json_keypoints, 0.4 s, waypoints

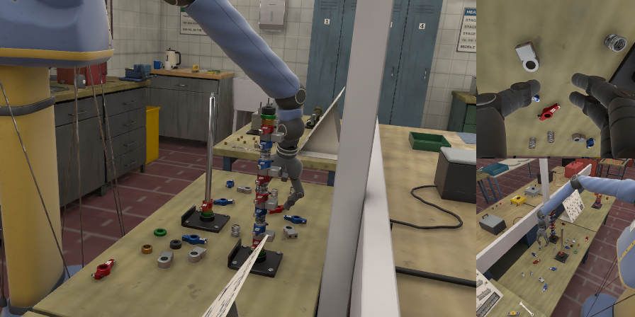R 809 -356 106, -5 24 -97, -99 11 8, 44, tips 0 -34 177, 15 33 178, -15 32 178. Base. Camera 651 -1613 602, 2 96 -28, 100 -1 6
{"arm": {"points": [815.5, -385.2, 221.7, 840.6, -359.3, 102.9, 777.3, -352.4, 108.2], "thumb": [0.0, -33.9, 176.5], "index": [15.2, 32.5, 178.2], "middle": [-15.2, 32.3, 177.8]}, "base": [0.0, 0.0, 0.000]}

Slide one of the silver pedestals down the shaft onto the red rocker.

{"arm": {"points": [862.2, -386.6, 186.5, 887.5, -361.0, 67.6, 824.3, -355.3, 72.5], "thumb": [0.0, -34.5, 176.5], "index": [15.2, 32.7, 178.5], "middle": [-15.2, 32.9, 177.9]}, "base": [0.1, 0.0, 0.000]}
